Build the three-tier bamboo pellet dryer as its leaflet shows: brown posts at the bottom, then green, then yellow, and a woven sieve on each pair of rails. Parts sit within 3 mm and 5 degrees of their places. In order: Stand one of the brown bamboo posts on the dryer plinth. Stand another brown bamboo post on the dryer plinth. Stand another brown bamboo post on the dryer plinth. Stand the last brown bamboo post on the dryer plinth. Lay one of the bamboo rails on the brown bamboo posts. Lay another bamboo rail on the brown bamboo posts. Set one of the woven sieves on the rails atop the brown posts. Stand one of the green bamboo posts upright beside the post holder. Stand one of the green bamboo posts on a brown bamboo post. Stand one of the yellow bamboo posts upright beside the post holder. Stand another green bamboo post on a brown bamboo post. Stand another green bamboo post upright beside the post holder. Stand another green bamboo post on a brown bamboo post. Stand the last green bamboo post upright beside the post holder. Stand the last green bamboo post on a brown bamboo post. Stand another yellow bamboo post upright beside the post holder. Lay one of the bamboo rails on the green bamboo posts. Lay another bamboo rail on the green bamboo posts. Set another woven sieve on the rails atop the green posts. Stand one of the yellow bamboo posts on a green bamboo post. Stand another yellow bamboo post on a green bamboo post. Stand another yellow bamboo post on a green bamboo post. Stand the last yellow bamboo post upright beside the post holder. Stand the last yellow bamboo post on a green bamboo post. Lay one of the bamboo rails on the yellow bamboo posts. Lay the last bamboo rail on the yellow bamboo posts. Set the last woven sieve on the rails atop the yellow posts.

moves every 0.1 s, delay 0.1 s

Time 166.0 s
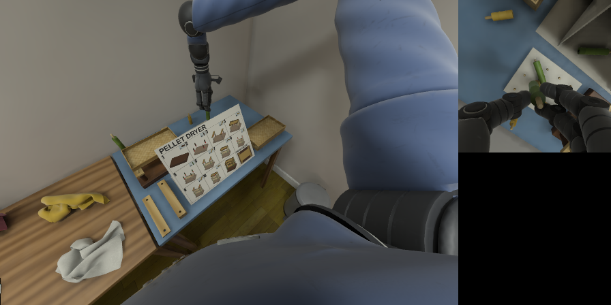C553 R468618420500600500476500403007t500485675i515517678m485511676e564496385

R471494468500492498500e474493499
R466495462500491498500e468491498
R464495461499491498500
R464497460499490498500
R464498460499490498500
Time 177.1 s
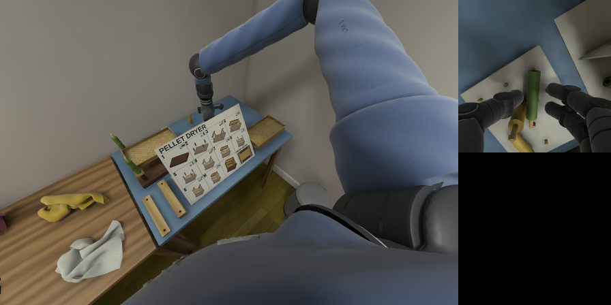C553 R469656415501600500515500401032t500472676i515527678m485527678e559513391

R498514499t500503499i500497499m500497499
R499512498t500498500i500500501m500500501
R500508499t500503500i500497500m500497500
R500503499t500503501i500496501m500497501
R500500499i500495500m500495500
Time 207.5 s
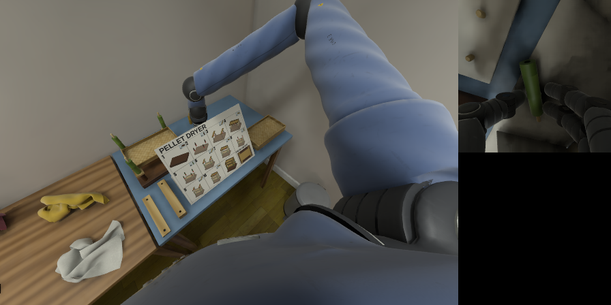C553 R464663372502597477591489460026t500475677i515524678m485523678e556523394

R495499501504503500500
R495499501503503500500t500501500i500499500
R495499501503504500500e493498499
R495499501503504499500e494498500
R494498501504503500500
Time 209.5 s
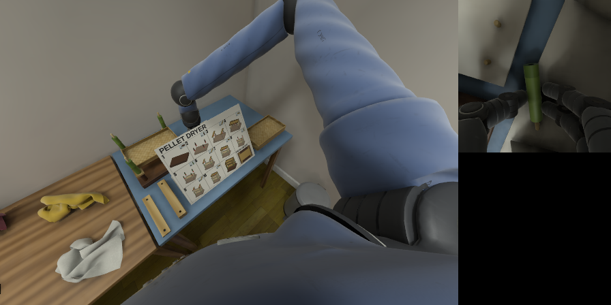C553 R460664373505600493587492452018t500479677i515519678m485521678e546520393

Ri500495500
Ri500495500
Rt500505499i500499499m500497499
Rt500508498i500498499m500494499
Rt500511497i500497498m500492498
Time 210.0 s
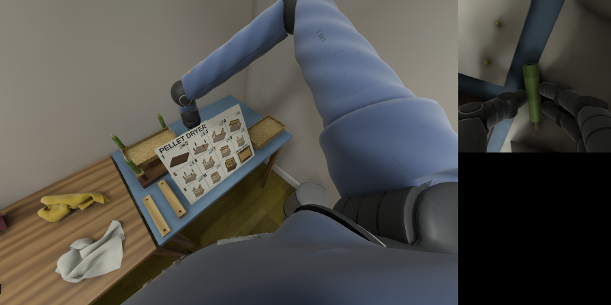C553 R460664373505600493587492452017t500479677i515516678m485521678e546520393

R500498500t500508497i500495498
R500492502i500494497
R501486506
R504482516500501500500t500503500i500496499m500498500
R509481527500503500500t500501500m500499500
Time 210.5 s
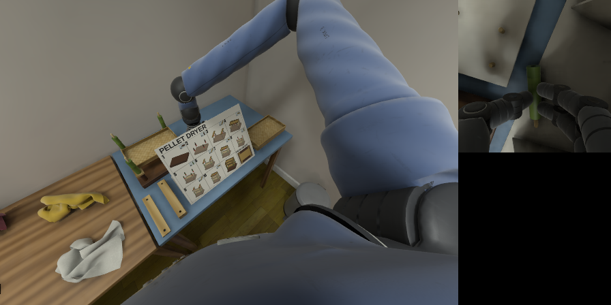C553 R461660375505600493587492452004t500487674i515512676m485515676e547518393

R519486535501507501500t500501500m500499500e528493498
R496504490500499500500t500500502i500499502m500498501
R486508473
Rt500500502i500498501m500498501
Rt500503501i500495500m500496501
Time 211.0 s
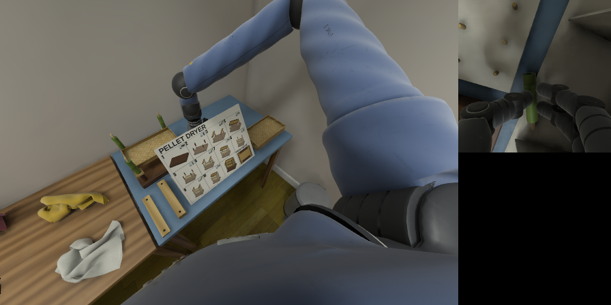C553 R461658378505600493587492451003t500487676i515511678m485513678e549516392

Rt500504500m500496500
R500499498501499500500t500493500i500508500m500506500
R497500494502498500500t500486500i500516500m500513500
R494500491502497499500t500495500i500507500m500504500
R493500490502496499500t500492500i500509500m500508500
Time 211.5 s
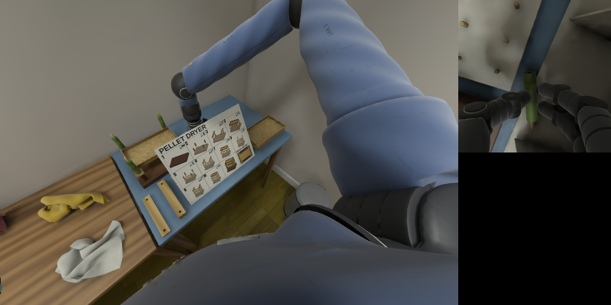C553 R461658377505600494588493453015t500480677i515517678m485518678e548516392

R494501492502496499500t500494500i500507500m500506500
R497505495
R499509497
R500510499
R500509499
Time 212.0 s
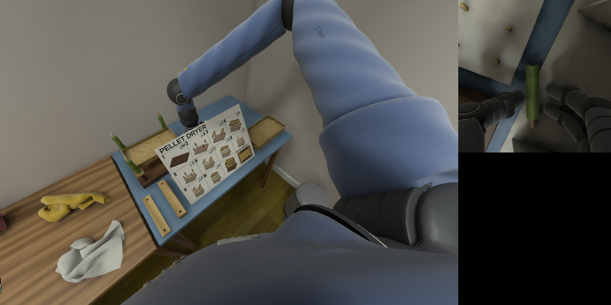C553 R459662375507600497590493456029t500473677i515525678m485525678e543517392

hold
hold
hold
hold
R499500499
R499501499
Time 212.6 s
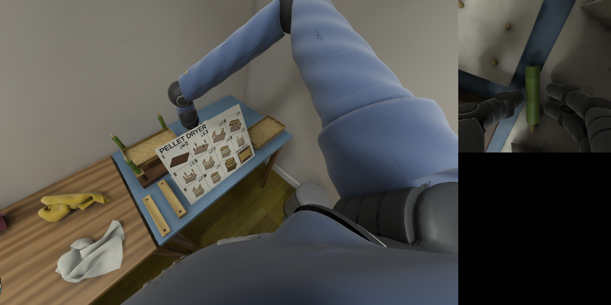C553 R459663375506600497590493456030t500473677i515526678m485525678e543519393

R499502499
R499503499
R499502499
hold
hold
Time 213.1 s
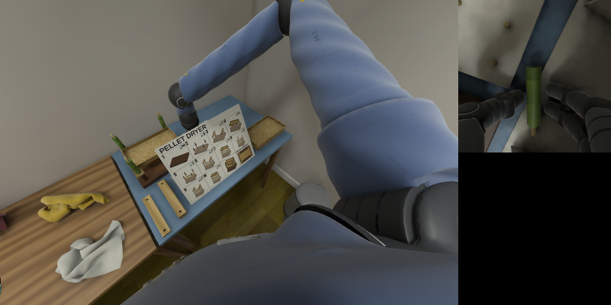C553 R459665375506600497590493456029t500473677i515526678m485525678e542520393

hold
Rt500499500
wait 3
Rt500504500i500495500m500495500
R500498499
Rt500505500i500495500m500495500
R499498499t500505500i500495500m500495500
Rt500505500i500495500m500495500
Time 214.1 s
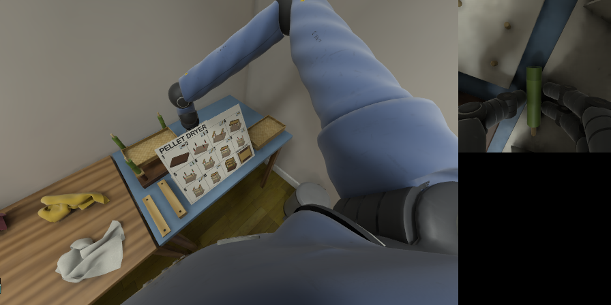C553 R459665375506600497590493456022t500477676i515521678m485521678e543520393

Rt500499500i500495500m500499500
Rt500502499i500498499m500498499
Rt500506498i500497498m500495498
Rt500511496i500496497m500493497
Ri500495498
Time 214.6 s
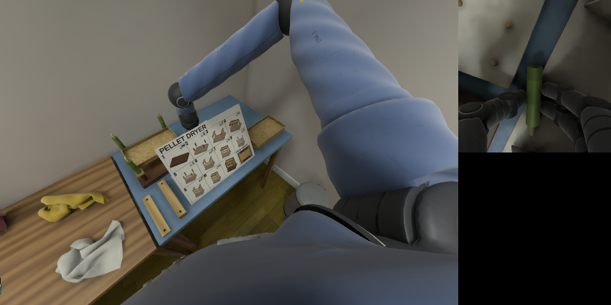C553 R459665375506600497590493456018t500478677i515519678m485519678e543520393

Ri500494498m500493498
hold
Ri500493498
R500497499
R501492500
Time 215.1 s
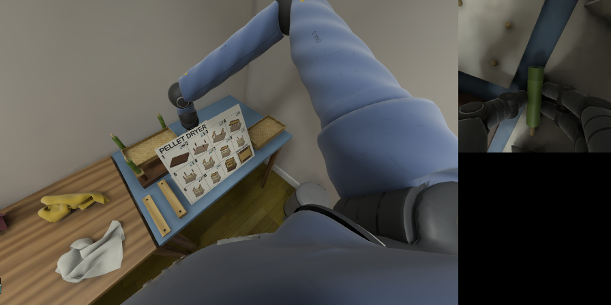C553 R459665375506600497590493456017t500480676i515519678m485519678e543520393

R502487504
R505483511
R510481520501502500500
R518484529501506500500
R524490535501511500500
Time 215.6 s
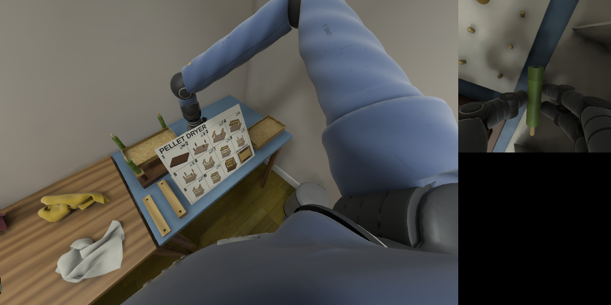C553 R463657382506600497589493454017t500479676i515519678m485519678e548516392

R528496538501514501500e533501499
R530498539502515501500
R531498539502515501500
R531499539502515500500
R530499540502516500500
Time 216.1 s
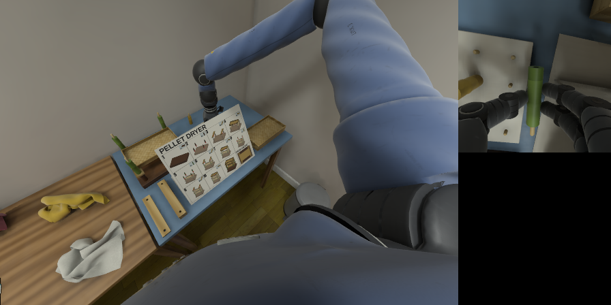C553 R478656403504600498573496432017t500480676i515519678m485519678e566516391

R527499541502516501500e524506497
R521499544502515501500e516505498
R513499547502513501500e504508501
R503501549502512500500e492511504
R495503548502511500500e482513506
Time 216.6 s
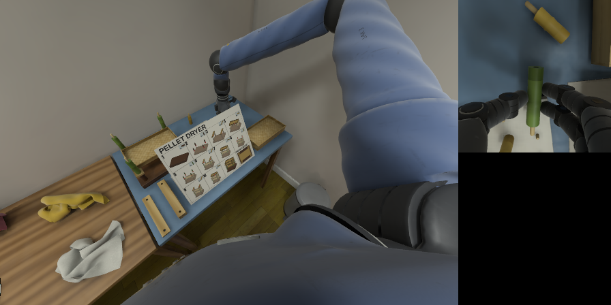C553 R489656428501600499552498415017t500480676i515519678m485519678e576518390

R488503547501509500500e473514507
R485504542501507501500e470515507
R487512530502504501500
R492516519502502500500
R496516507
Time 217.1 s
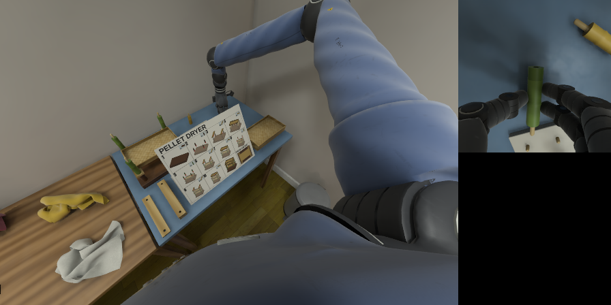C553 R484661450500600499540499408017t500480676i515519678m485519678e565525393

R498511501t500505498i500496499m500495498
Rt500501500i500499500m500499500
R499500498t500499500i500501500m500501500
Rt500498500i500502500m500502500
hold
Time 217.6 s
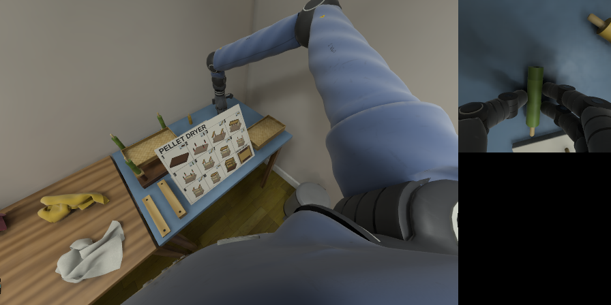C553 R483665452501600500540500408019t500478676i515520678m485520678e562529394

R499499499
Rt500495500i500504500m500507500
Rt500494500i500505500m500507500
Rt500493500m500507500
Rt500495501m500505500
R498498498t500496501
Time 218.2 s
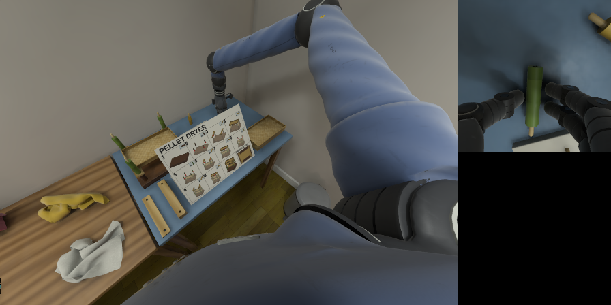C553 R483665452501600500540500408031t500472676i515525678m485526678e562529394

R492498496t500498500m500501500
R487498494t500503499i500497499m500497499
R486499493t500507498i500495499m500493499
R490498494500501500500t500510497i500493498m500492498
R495498497t500507498i500495499
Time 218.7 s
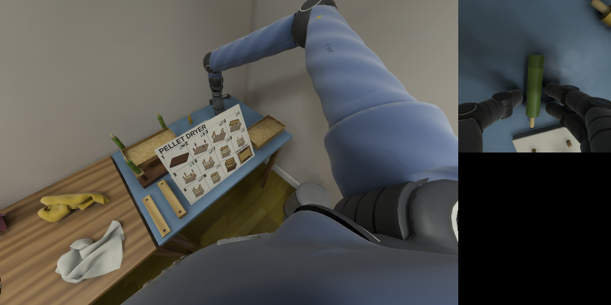C553 R479665450501600500540500408031t500472676i515524677m485527677e559529394

Rt500497502i500504501m500502501
hold
Ri500506502
Ri500503501
Ri500501500
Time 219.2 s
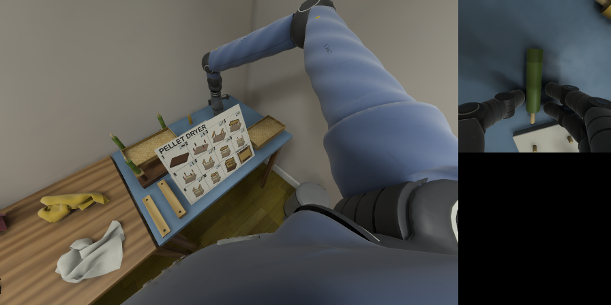C553 R478665449500600500539500408029t500474676i515525678m485525678e558529394

R499498499t500498500
hold
Rt500499500
R499498498
Rt500501500
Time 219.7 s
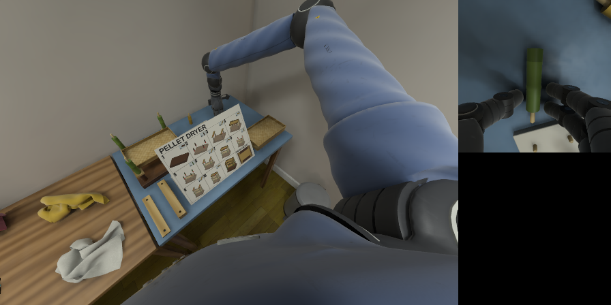C553 R478665449500600500539500408031t500472677i515526678m485525678e558529394

Rt500502500i500498500m500499500
R499499499t500505500i500495500m500495500
R498499500t500505500
Rt500505500i500495500m500495500
R499499499t500505500i500495500m500495500
Rt500505500i500495500m500495500
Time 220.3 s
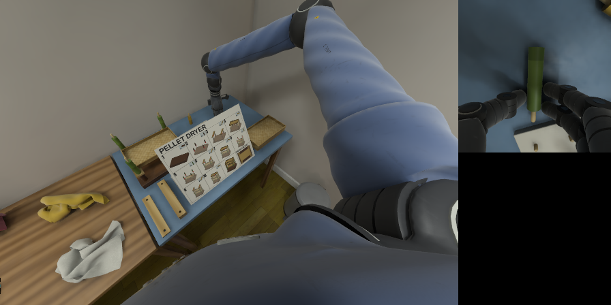C553 R477665449500600500539500408022t500477677i515521678m485521678e558530394

Rt500501500i500495500m500499500
Rt500503499i500498499m500498499
Rt500507497i500496498m500495498
Rt500511496i500494497m500492497
hold
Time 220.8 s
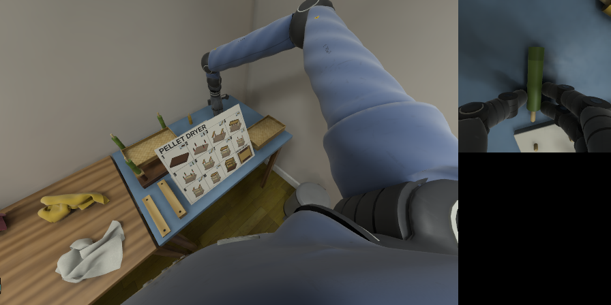C553 R477665449500600500539500408018t500478677i515519678m485519678e558530394

Ri500493497
R500493498
R499484498
R497475499500500502500i500493498
R496472499499500504500e508490498
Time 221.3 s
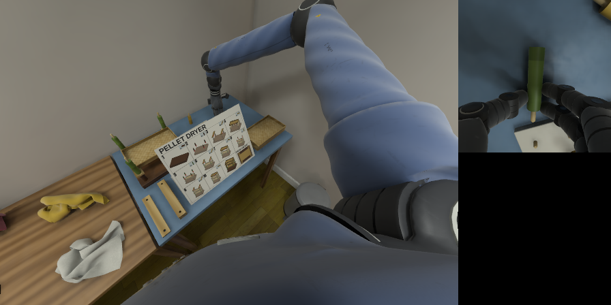C553 R477663449500600500539500408017t500479676i515519678m485519678e558528394

R497475500496500508500e516495498
R497481501495500512500e526504498
R498485502494501515500e534510497
R497486502493501517500
R497484502493500518500
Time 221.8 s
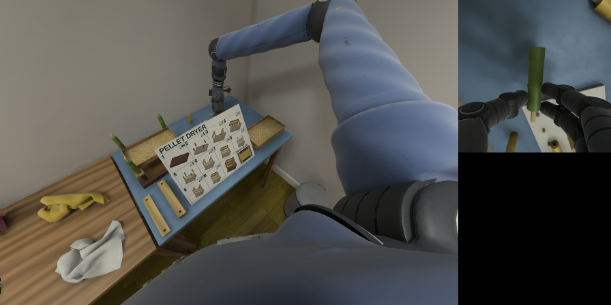C553 R475651450483598494539501408017t500479676i515519678m485519678e571525393

R497485502493500518500
R496486502493501519500
R496489502493501519500
R497490502493501519500
R497492501493500518500
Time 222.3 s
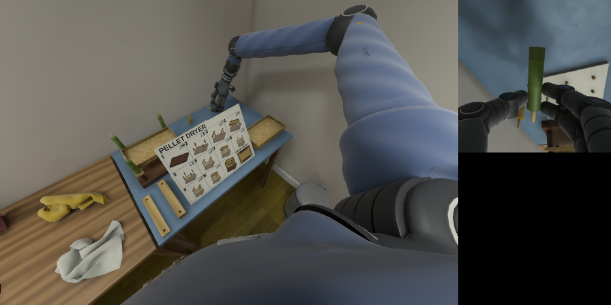C553 R472644451453586482538501407017t500479676i515519678m485519678e588535390

R497494501492500518500
R497495501492501519500
R497498501493501519500
R497500501493501519500
R496501501493501519500
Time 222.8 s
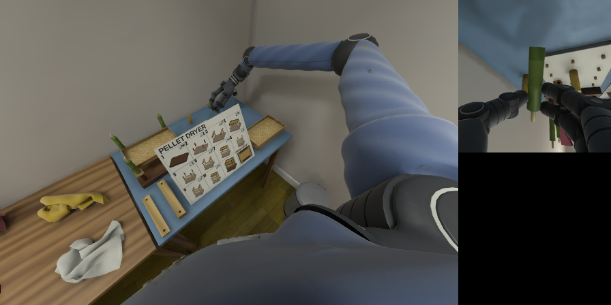C553 R470640452428563471537500407017t500479676i515519678m485519678e598550387

R497503501493501519500
R497504500493501518500
R497504500492501518500
R497504500493500518500
R497505500494500517500
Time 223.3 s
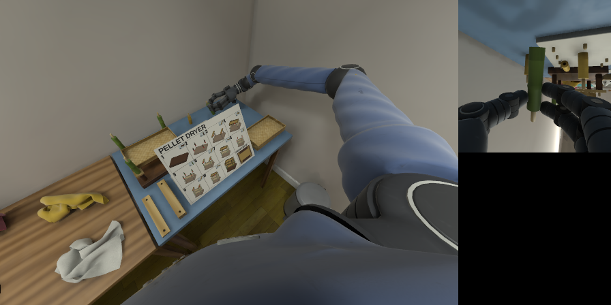C553 R468641453412533465537499407017t500479676i515519678m485519678e601571384

R497508499494501514500
R498514499496501510500
R498517499498501506500
R498517499
R499512498
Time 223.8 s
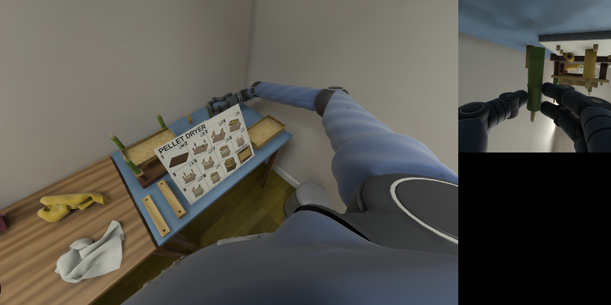C553 R467647454408511464537500407017t500479676i515519678m485519678e597588381

hold
hold
hold
R500500499
R499502499
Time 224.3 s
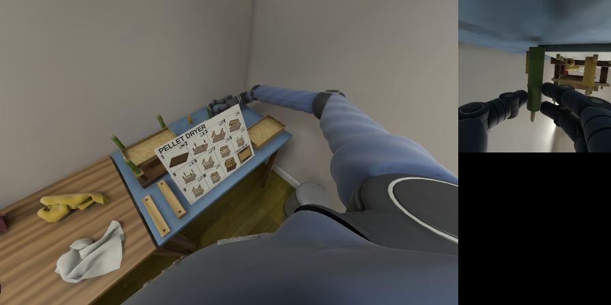C553 R467650454407510464536499407017t500479676i515519678m485519678e596591381

R499504498501500501500
R499504498
R500503499500500500500
R500503499
hold
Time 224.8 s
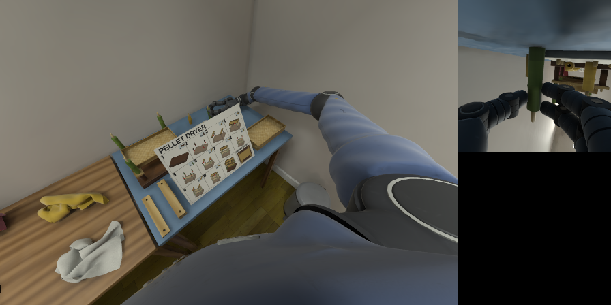C553 R467652454407510464536500407017t500479676i515519678m485519678e595592381

R499498498
R499496499
hold
hold
hold
hold
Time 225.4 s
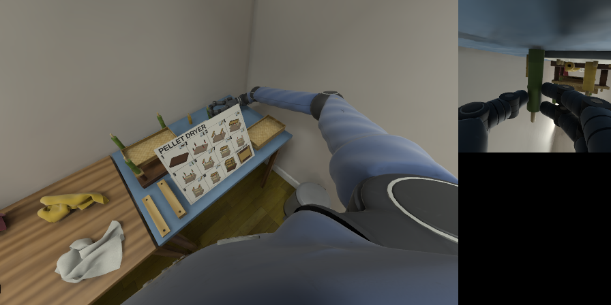C553 R467652454407510464536500407016t500480676i515518678m485519678e595592381

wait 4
Rt500504499i500497499m500496499
Rt500499500i500499500m500499500
Rt500498500i500502500m500502500
R500498498t500497500i500503500m500503500
Rt500497500i500504500m500504500
Ri500504500
